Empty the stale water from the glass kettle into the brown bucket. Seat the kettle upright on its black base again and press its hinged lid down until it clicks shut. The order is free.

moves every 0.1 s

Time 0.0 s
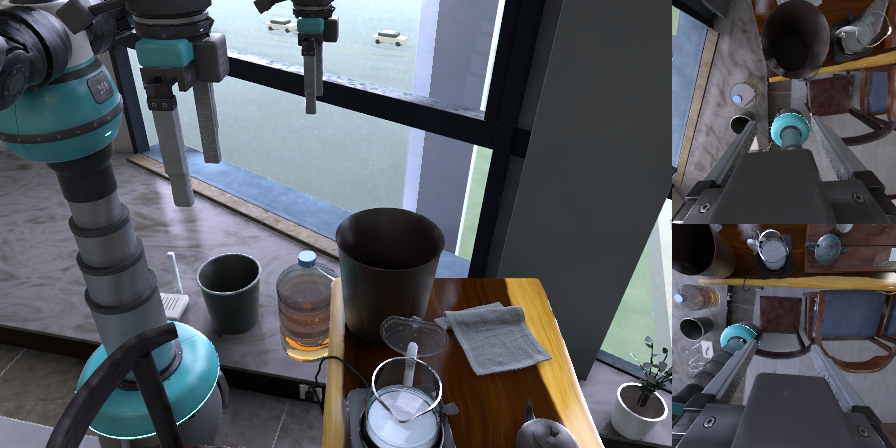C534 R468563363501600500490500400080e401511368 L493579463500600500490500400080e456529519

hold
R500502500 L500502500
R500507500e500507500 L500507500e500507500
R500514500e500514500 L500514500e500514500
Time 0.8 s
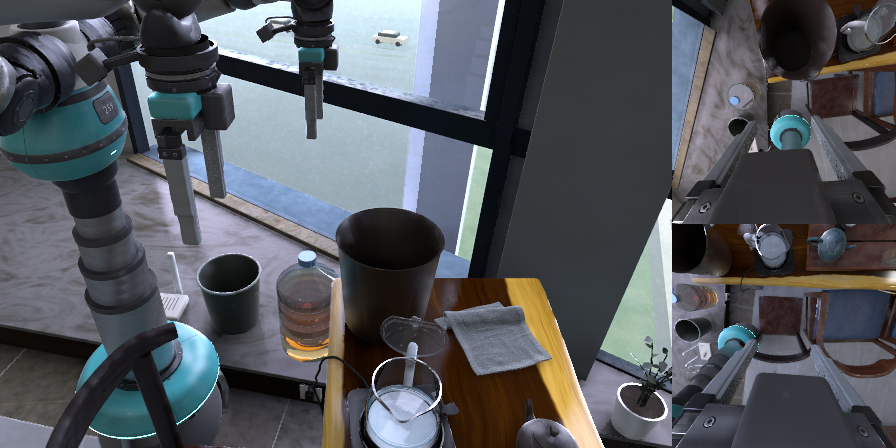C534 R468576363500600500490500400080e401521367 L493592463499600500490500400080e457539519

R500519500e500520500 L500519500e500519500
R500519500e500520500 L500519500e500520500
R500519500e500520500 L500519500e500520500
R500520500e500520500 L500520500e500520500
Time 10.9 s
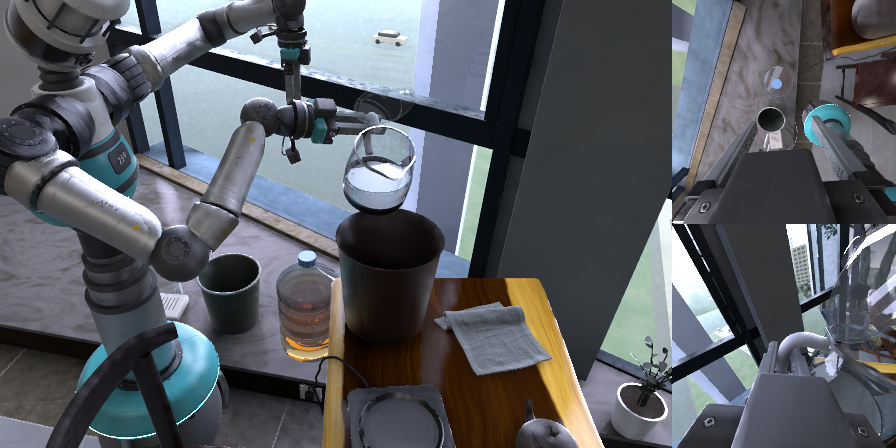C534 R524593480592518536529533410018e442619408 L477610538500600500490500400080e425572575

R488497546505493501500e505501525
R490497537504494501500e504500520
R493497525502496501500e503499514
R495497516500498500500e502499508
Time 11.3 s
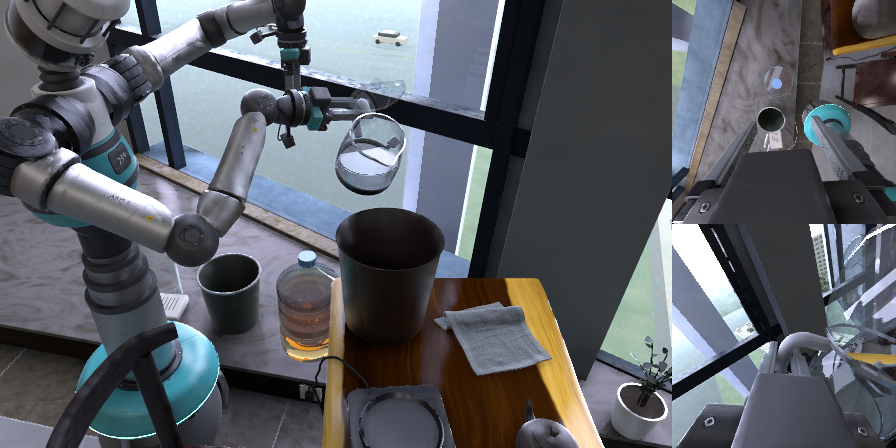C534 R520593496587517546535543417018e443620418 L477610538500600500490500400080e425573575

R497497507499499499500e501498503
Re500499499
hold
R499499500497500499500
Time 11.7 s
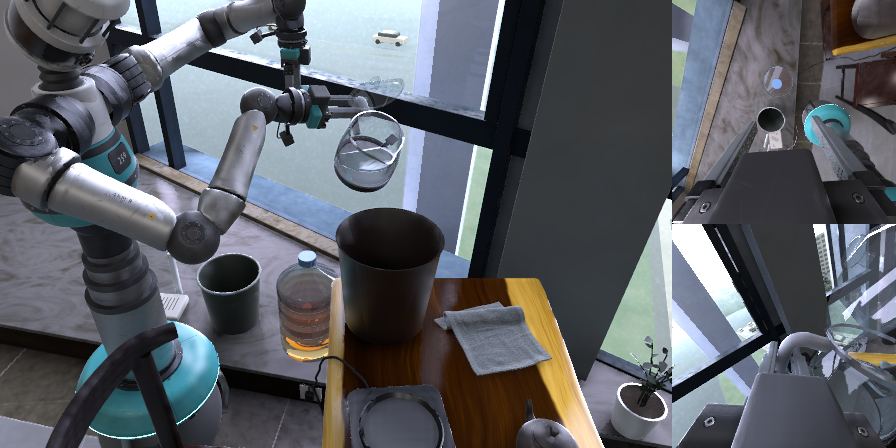C534 R519592498587516546536543417018e443620419 L477610538500600500490500400080e425572575

R499498500
hold
R500497499500500499500
R500496498502500500500
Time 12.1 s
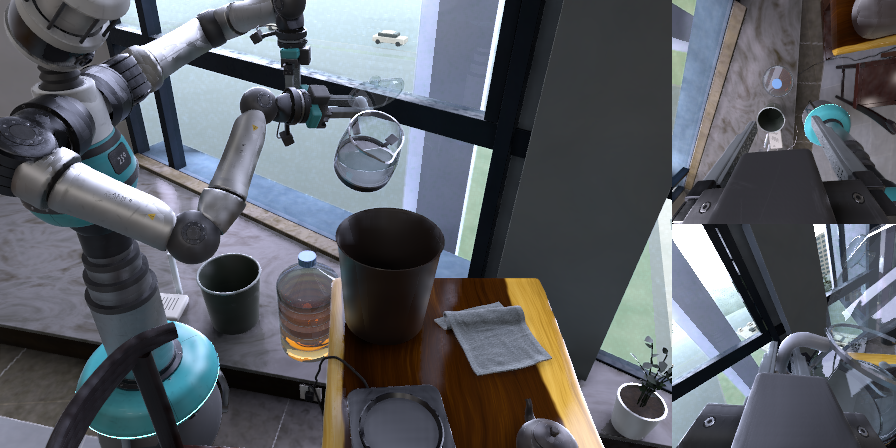C534 R519592498587516546536543417018e443621419 L477610538500600500490500400080e425572575

R501493496505500502500
R501491494508500503500
R502490492512500503500
R503490490514500504500
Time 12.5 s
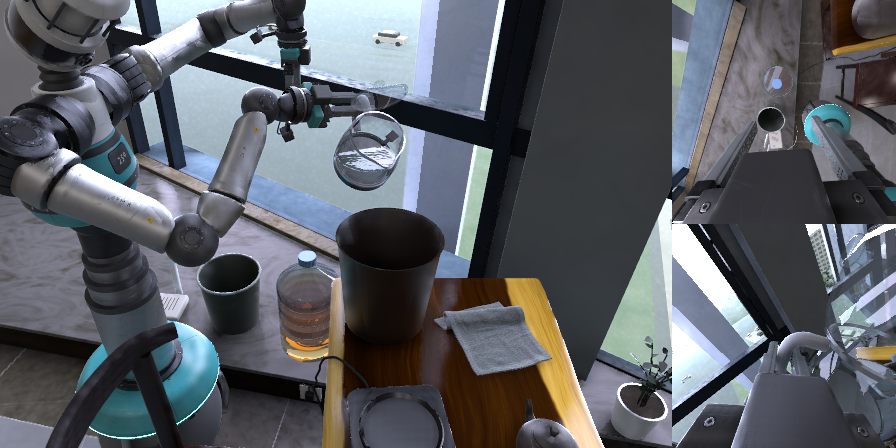C534 R520589495586514549533557425017e442622419 L477610538500600500490500400080e425572575

R503490489514500505500
R503492488514501505500e496506497
R503494489513500504500e496506496
R503495489511500503500e496506496
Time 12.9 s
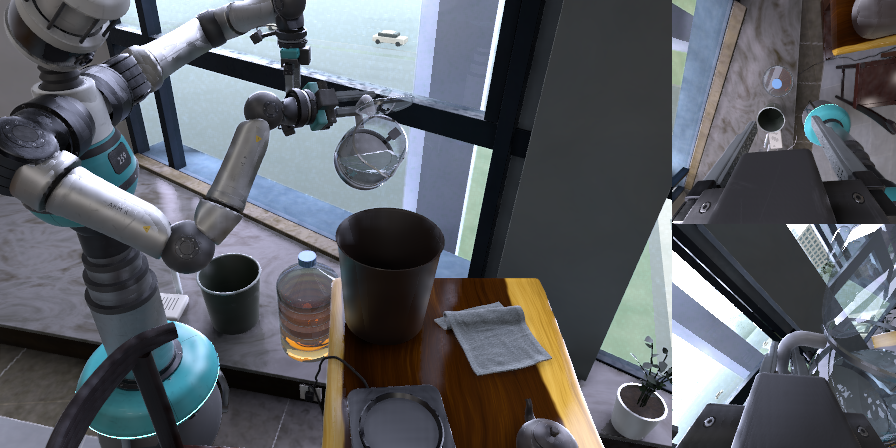C534 R522587491585509552528575440016e440625418 L477610538500600500490500400080e425572575

R503496489510500503500e496506497
R502496490510501503500e496505497
R503498489509501503500
R503497488509500503500
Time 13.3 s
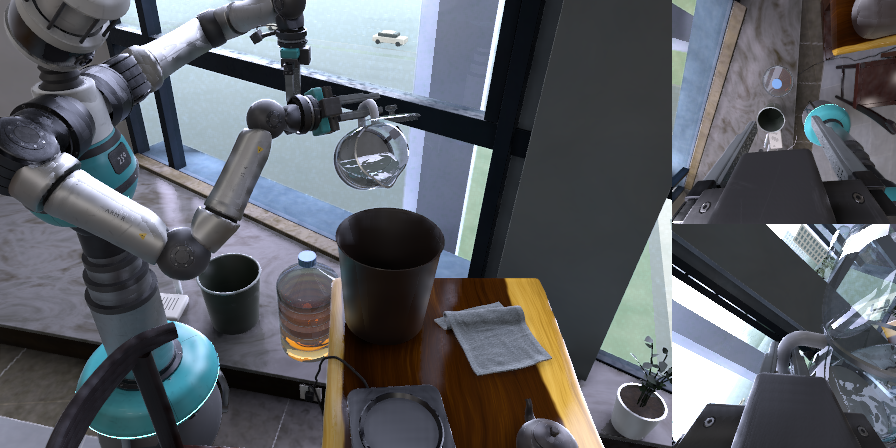C534 R524586486585505552523586454016e438628417 L477610538500600500490500400080e425572575

R503498488510500503500
R503498488510500503500
R504499488510500503500
R504500487511500504500
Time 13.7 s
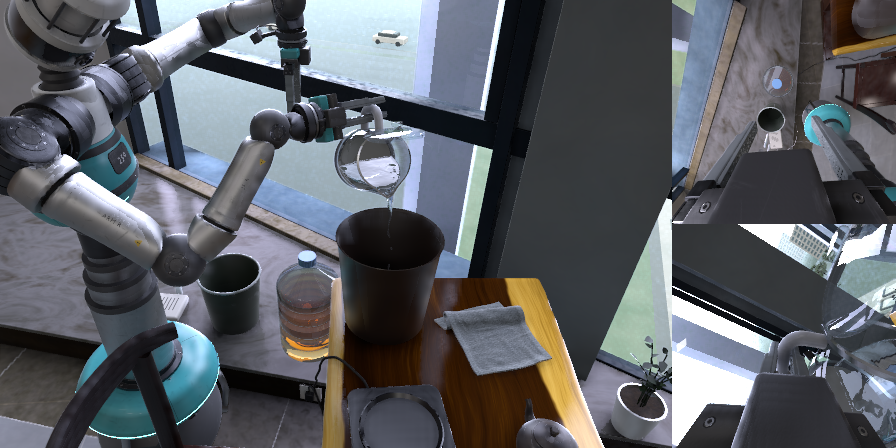C534 R526586480585502553518593468016e436631416 L477610538500600500490500400080e425572575

R504502486511500504500
R504501485511500503500
R504503485511500504500
R504502485511501504500
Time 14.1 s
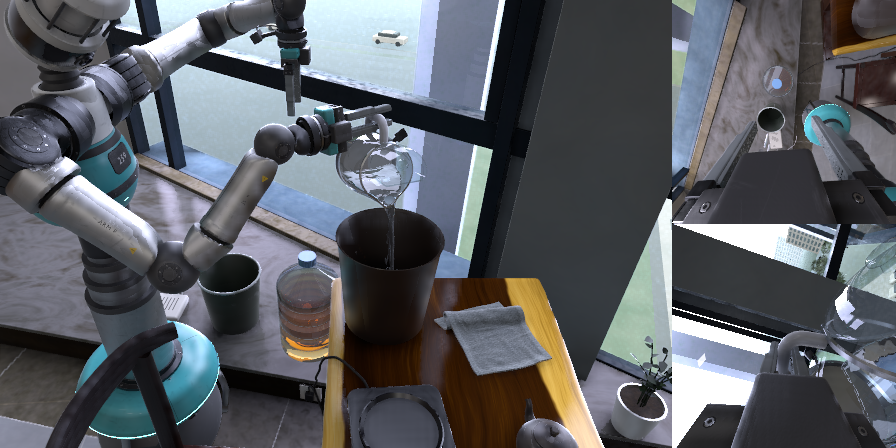C534 R528588474585498553512598485016e434633415 L477610538500600500490500400080e425572575

R505502485511501504500
R505501485511500503500
R505502483512500504500
R505501483512500504500
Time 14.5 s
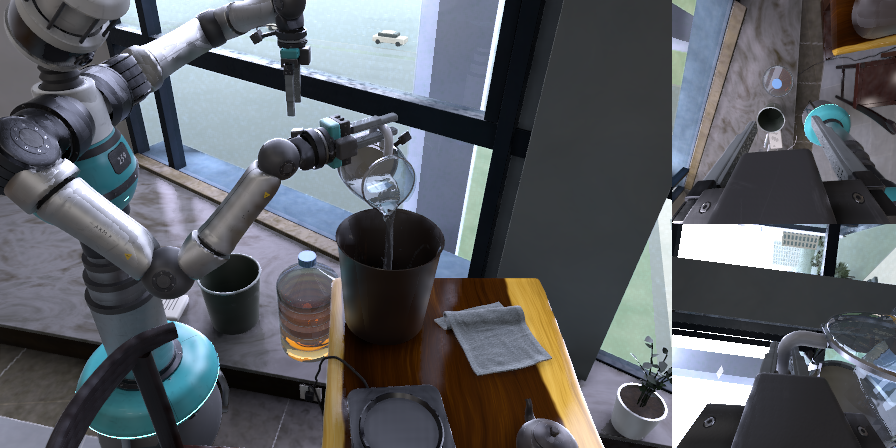C534 R531589467585494552505600502016e431636414 L477610538500600500490500400080e425572575

R505498483512500504500
R505499483512500504500
R506499483513500504500
R506498482513501504500
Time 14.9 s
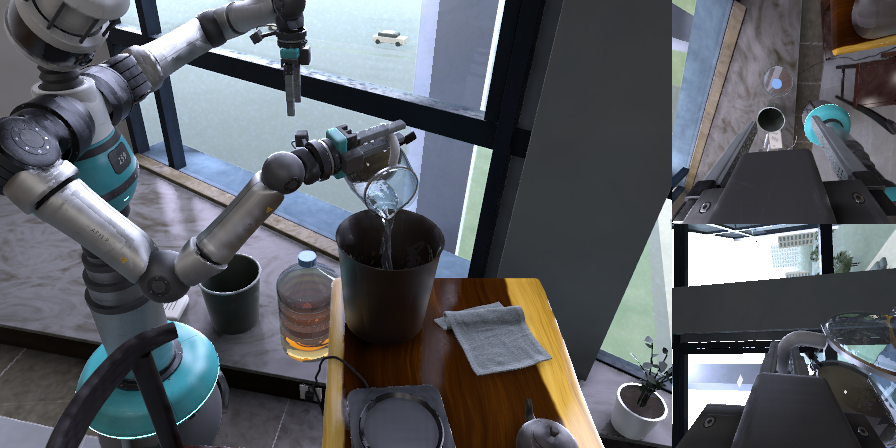C534 R533589459585490551499598520015e430636413 L477610538500600500490500400080e425572575

R506499481513501505500
R506500482513500505500
R506500482513500504500e499500494
R505501483512500504500e499500494
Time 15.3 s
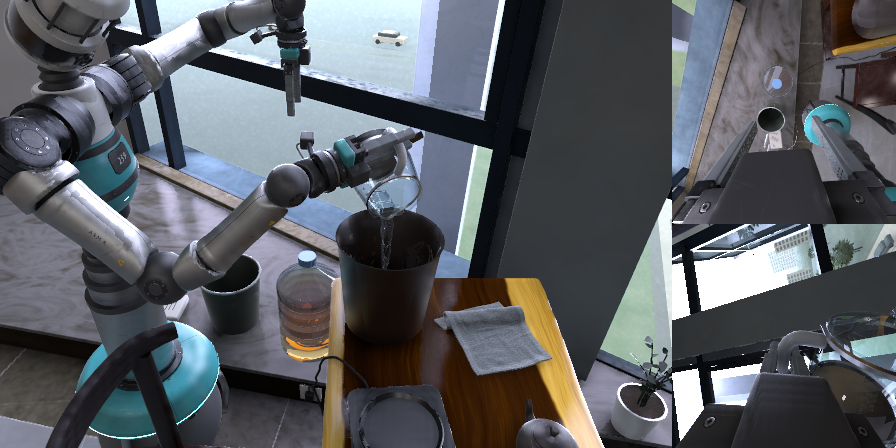C534 R536590451586486549493592538015e430637411 L477610538500600500490500400080e425572575

R504500488509500503500e499500498
R502500493506500502500e500500501
R501500497e500501501
Re500500501
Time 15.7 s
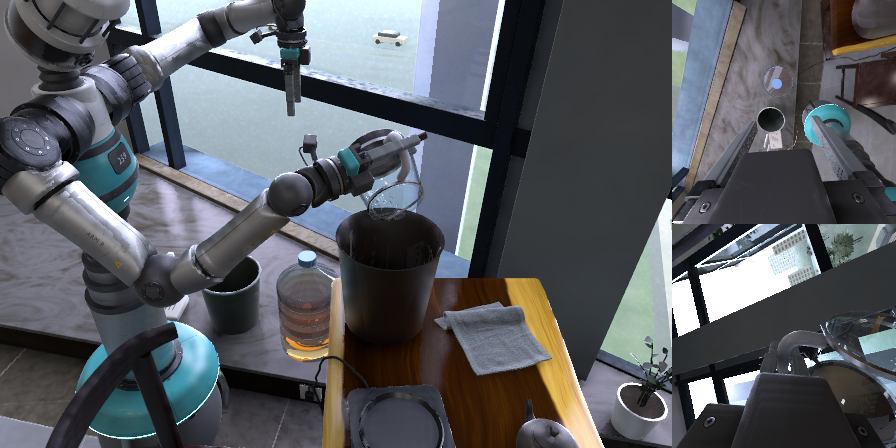C534 R537590448587485548490588546015e430637410 L477610538500600500490500400080e425573575

hold
hold
hold
hold
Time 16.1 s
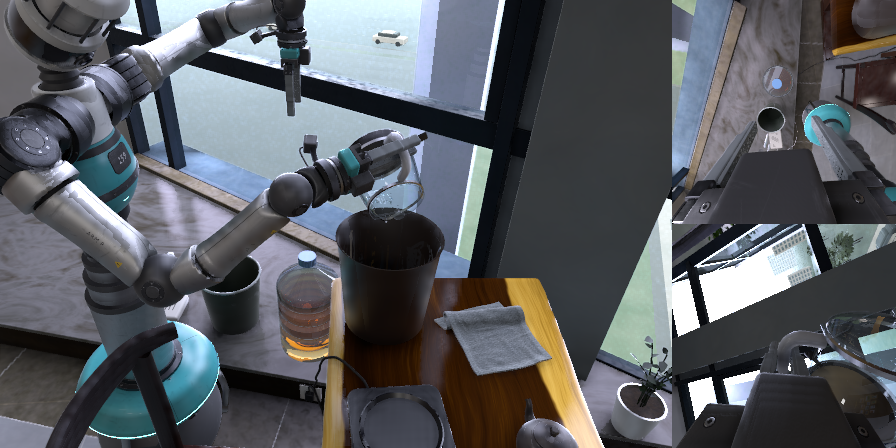C534 R538590448587485548490588546015e430637410 L477610538500600500490500400080e425572575

hold
hold
hold
hold
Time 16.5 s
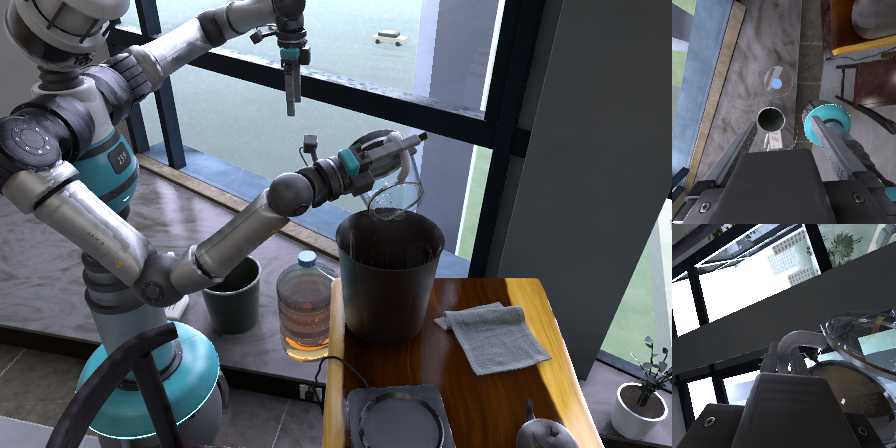C534 R537590448587485548490588546015e430637410 L477610538500600500490500400080e425572575

hold
hold
hold
hold
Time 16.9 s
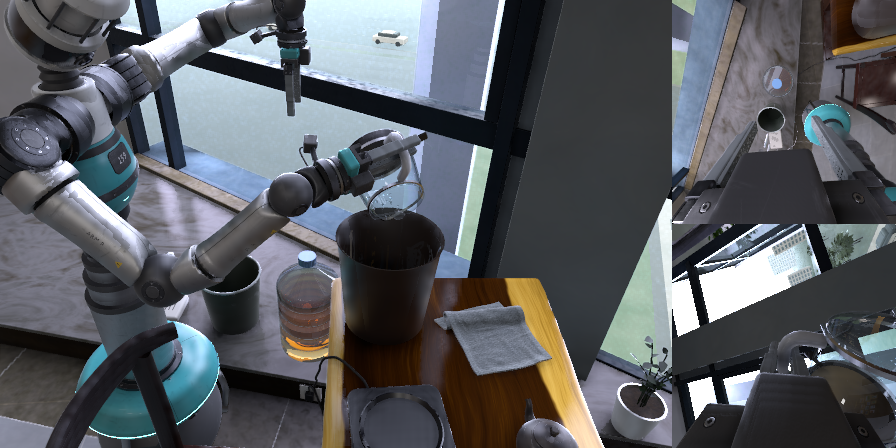C534 R537590448587485548490588546015e430637410 L477610538500600500490500400080e425572575

hold
hold
hold
hold
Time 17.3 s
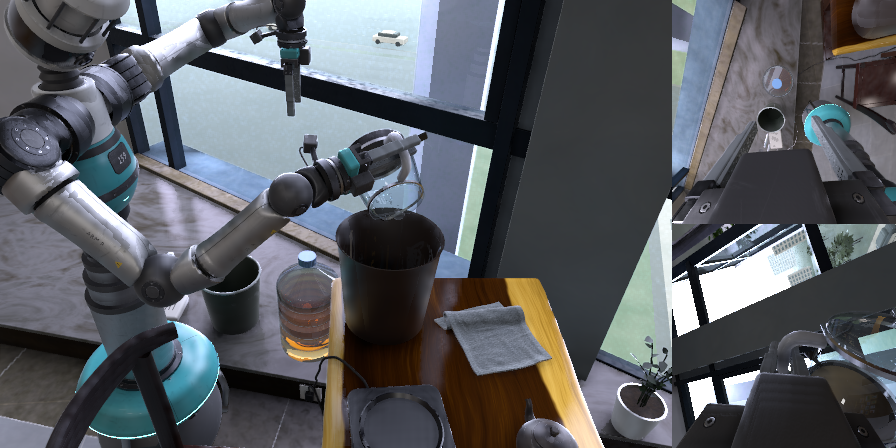C534 R537590448587485548490588546015e430637410 L477610538500600500490500400080e425572575

hold
hold
hold
hold
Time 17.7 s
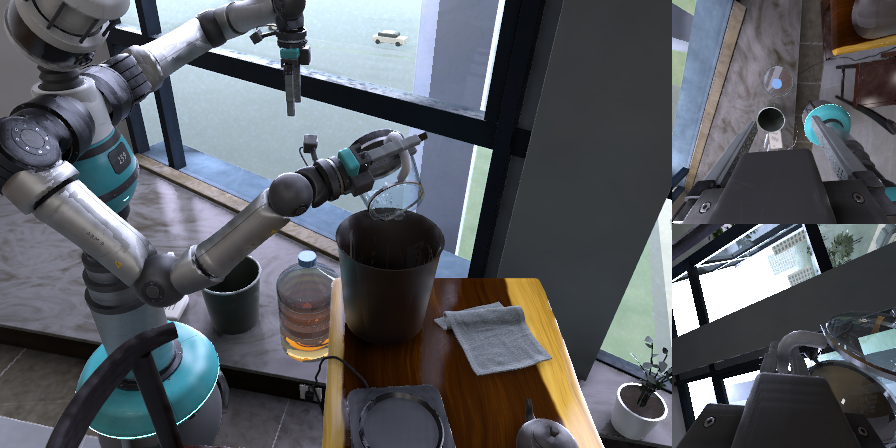C534 R537590448587485548490588546015e430637410 L477610538500600500490500400080e425572575

hold
hold
hold
hold
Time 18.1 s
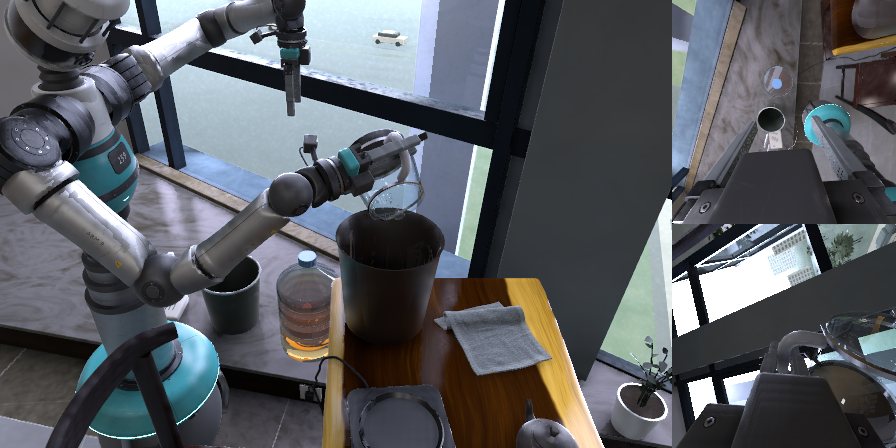C534 R537590448587485548490588546015e430637410 L477610538500600500490500400080e425572575

hold
hold
hold
hold
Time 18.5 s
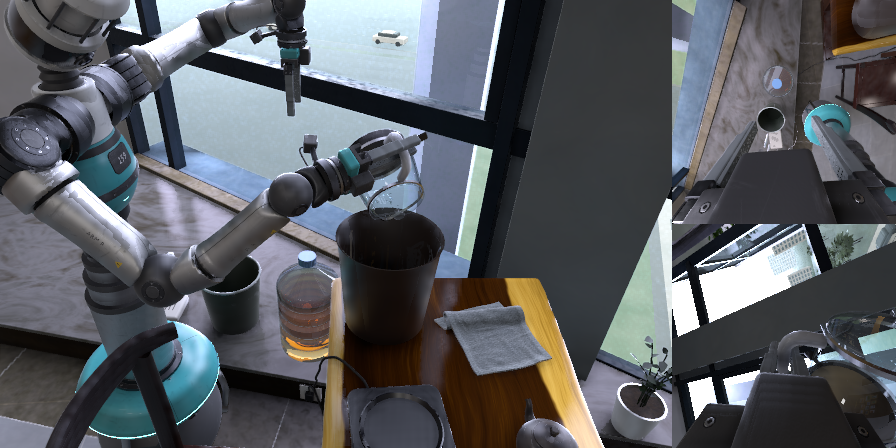C534 R537590448587485548490588546015e430637410 L477610538500600500490500400080e425572575

hold
hold
hold
hold
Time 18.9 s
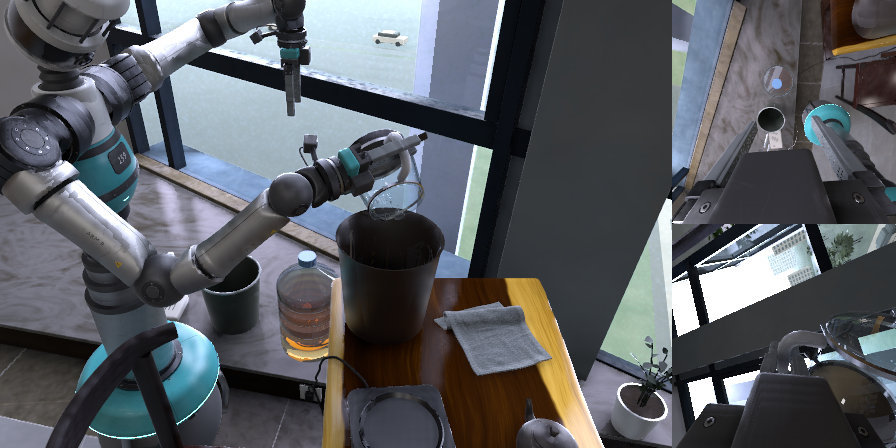C534 R537590448587485548490588546015e430637410 L477610538500600500490500400080e425572575

hold
hold
hold
hold
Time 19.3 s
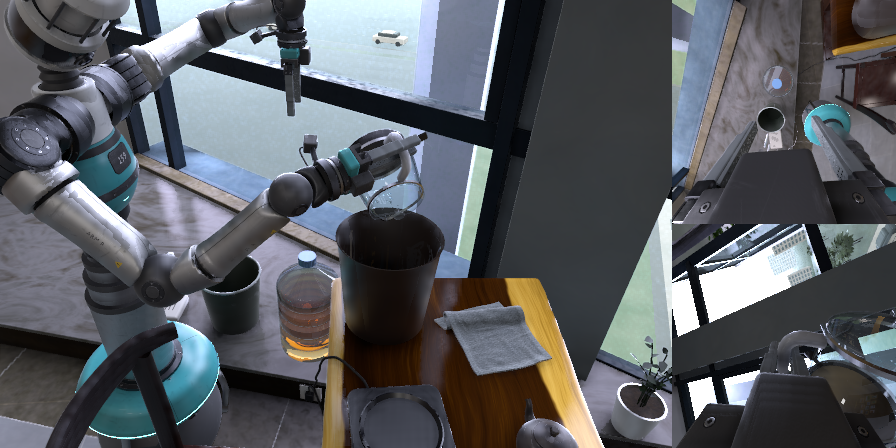C534 R537590448587485548490588546015e430637410 L477610538500600500490500400080e425572575

hold
hold
hold
hold
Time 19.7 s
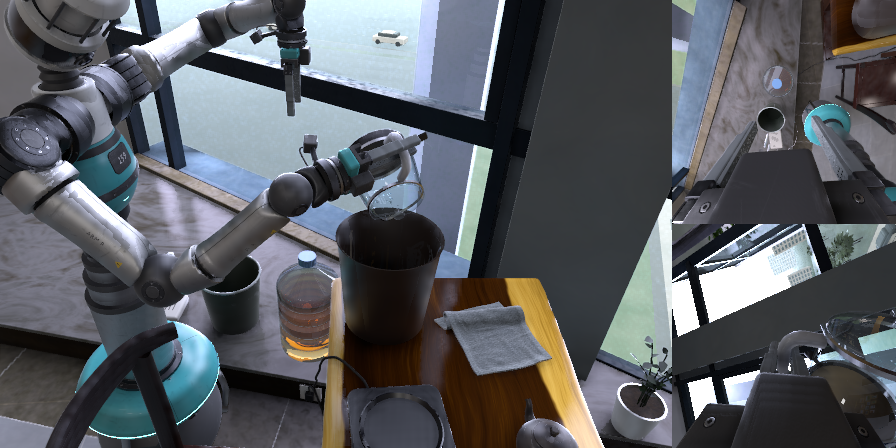C534 R537590448587485548490588546015e430637410 L477610538500600500490500400080e425572575

hold
hold
hold
hold
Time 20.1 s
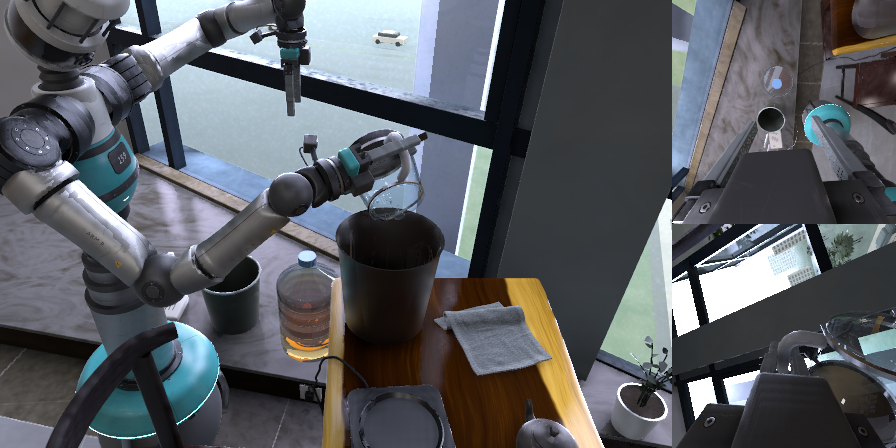C534 R537590448587485548490588546015e430637410 L477610538500600500490500400080e425572575

hold
hold
R500498500500500500500
R500497499498501499500
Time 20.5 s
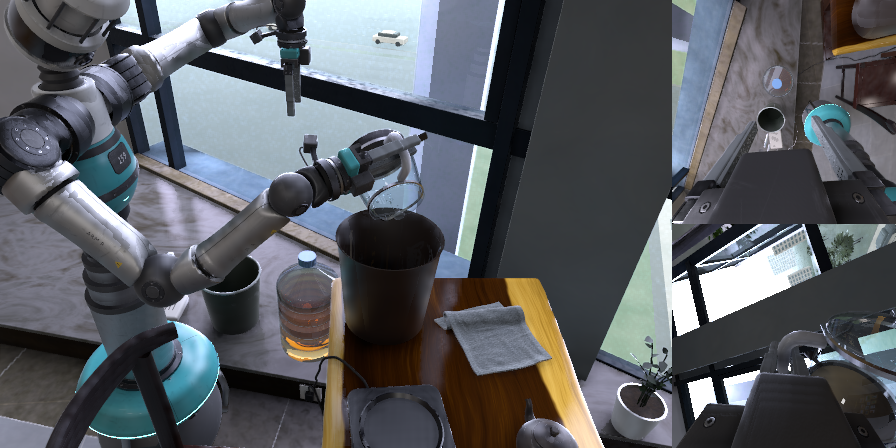C534 R538590448587485548490589545015e430636410 L477610538500600500490500400080e425572575

R500495499494501498500
R500494499491501497500
R500492498488502496500
R501492496486502495500
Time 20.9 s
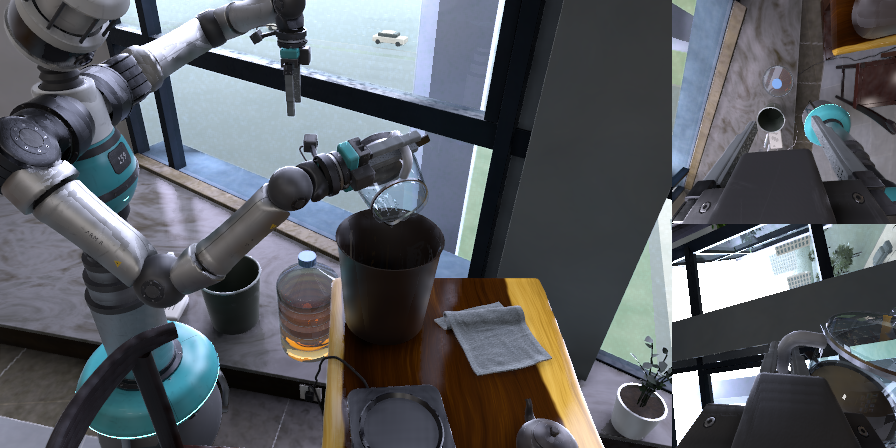C534 R538588447587488548496595532015e431634407 L477610538500600500490500400080e425572575

R501491495485502495500
R501492494484503496500
R501491493484503496500
R501491491484503496500
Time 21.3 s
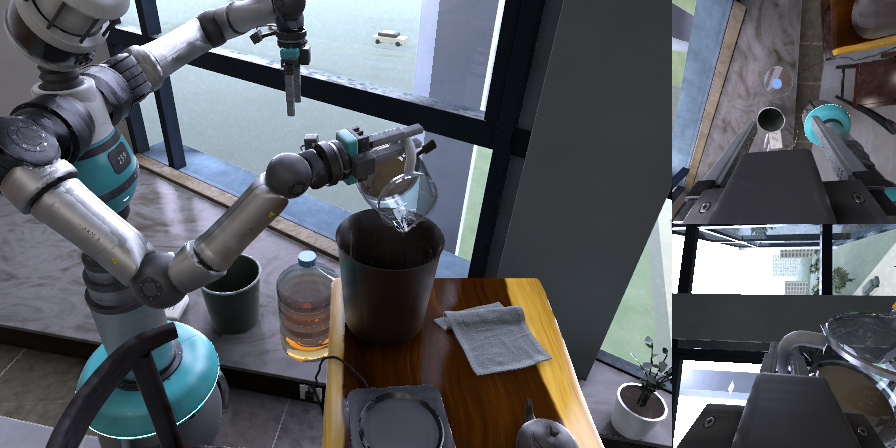C534 R538585445588493546504600507015e433630402 L477610538500600500490500400080e425572575

R501492489483504495500
R501491488483504495500
R502492486483504497500
R502492484483504497500
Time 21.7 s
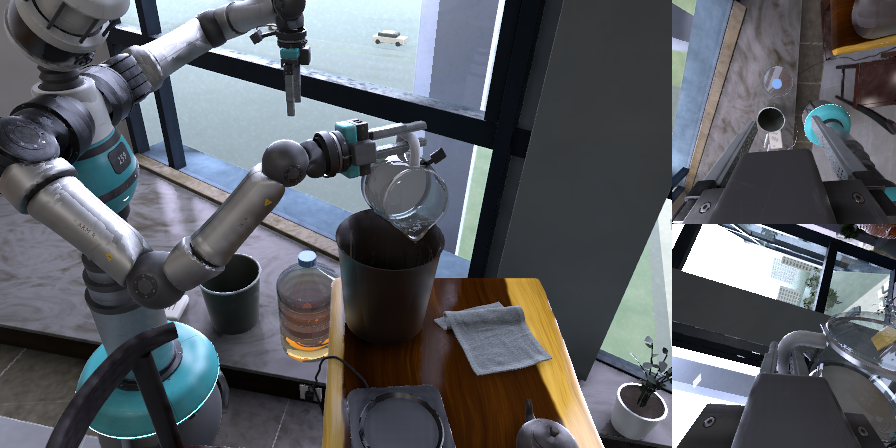C534 R539581439591499542510597480015e434624396 L477610538500600500490500400080e425572575

R502494482483504497500
R502495479483505497500
R502497478483505497500
R502499478483505498500
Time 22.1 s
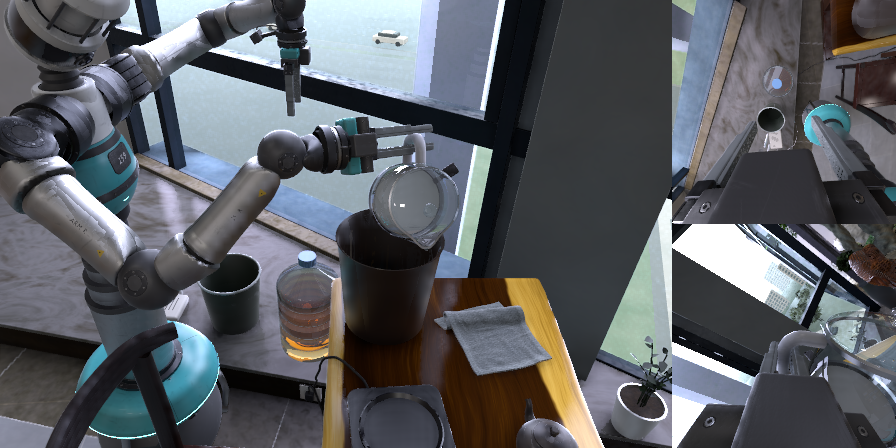C534 R540580430594505535513588454015e434619390 L477610538500600500490500400080e425572575

R501502478483505498500
R501505477482505498500
R501509476482506499500
R501511476482506500500
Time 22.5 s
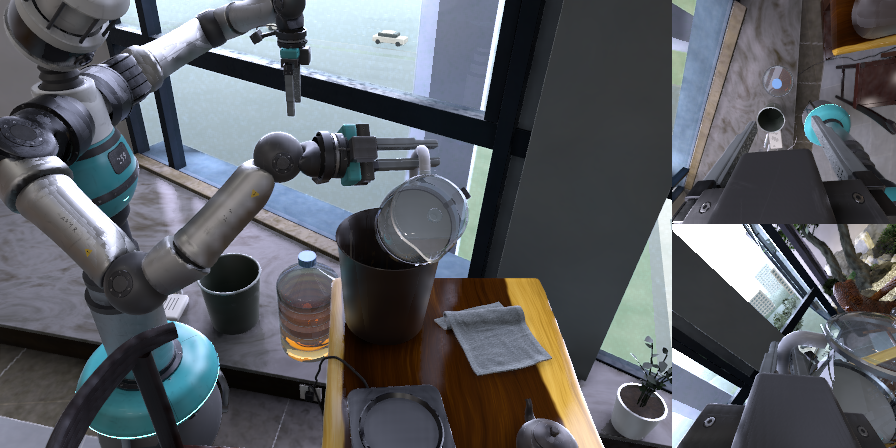C534 R541582420596510525510572431015e432616385 L477610538500600500490500400080e425572575

R501513476482506500500
R501515475483506500500
R501519475483506501500
R501522476482506501500
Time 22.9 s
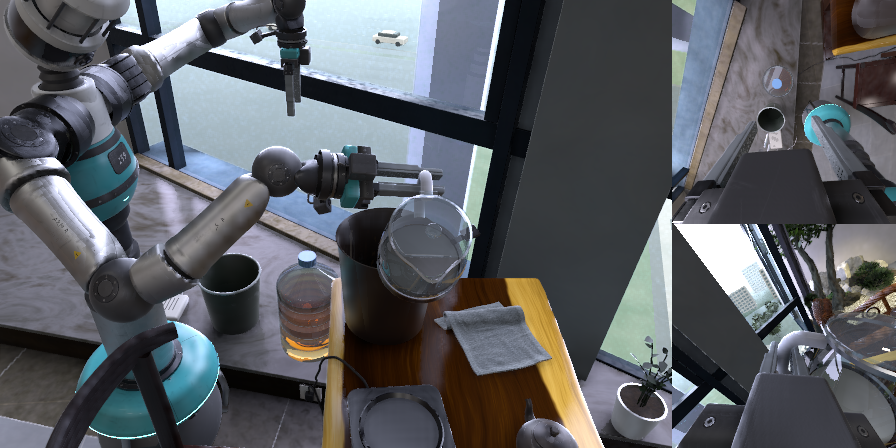C534 R542590409598515513503552415015e429616380 L477610538500600500490500400080e425572575

R501525477482506501500
R501530479482506502500e491504493
R501537481482506503500
R501543485483506503500
